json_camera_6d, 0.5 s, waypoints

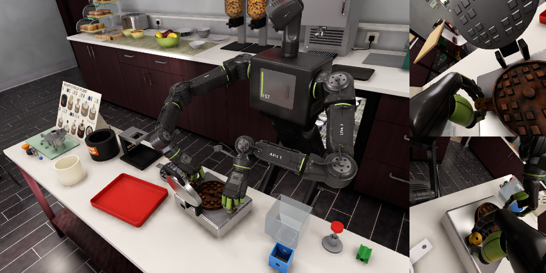R -45 178 1100, 8 84 54, 95 9 -29, 19, tips 16 30 124, 25 65 125, 6 63 125, -10 42 56, -22 42 51. L 96 245 968, 8 83 54, 47 -51 72, 20, tips 14 -29 124, 24 -62 125, 6 -65 125, -10 -43 56, -22 -42 51. Base. Camera 1626, -8 -83 -54
{"right": {"position": [-0.045, 0.178, 1.100], "rotation": [0.293, -0.533, 0.794, 0.953, 0.094, -0.289], "gripper": 0.019, "thumb": [0.016, 0.030, 0.124], "index": [0.025, 0.065, 0.125], "middle": [0.006, 0.063, 0.125], "ring": [-0.010, 0.042, 0.056], "little": [-0.022, 0.042, 0.051]}, "left": {"position": [0.096, 0.245, 0.968], "rotation": [-0.878, -0.197, 0.437, 0.472, -0.515, 0.716], "gripper": 0.020, "thumb": [0.014, -0.029, 0.124], "index": [0.024, -0.062, 0.125], "middle": [0.006, -0.065, 0.125], "ring": [-0.010, -0.043, 0.056], "little": [-0.022, -0.042, 0.051]}, "base": [0.000, 0.000, 0.000]}

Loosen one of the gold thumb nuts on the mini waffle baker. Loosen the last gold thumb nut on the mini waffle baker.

{"right": {"position": [-0.044, 0.179, 1.098], "rotation": [-0.129, -0.520, 0.845, 0.988, -0.143, 0.063], "gripper": 0.006, "thumb": [0.015, 0.029, 0.124], "index": [0.025, 0.066, 0.125], "middle": [0.006, 0.064, 0.125], "ring": [-0.010, 0.041, 0.056], "little": [-0.021, 0.041, 0.052]}, "left": {"position": [0.095, 0.243, 0.967], "rotation": [-0.994, 0.038, 0.103, 0.066, -0.538, 0.840], "gripper": 0.018, "thumb": [0.014, -0.027, 0.124], "index": [0.024, -0.064, 0.125], "middle": [0.006, -0.066, 0.125], "ring": [-0.010, -0.043, 0.056], "little": [-0.021, -0.041, 0.052]}, "base": [0.000, 0.000, 0.000]}
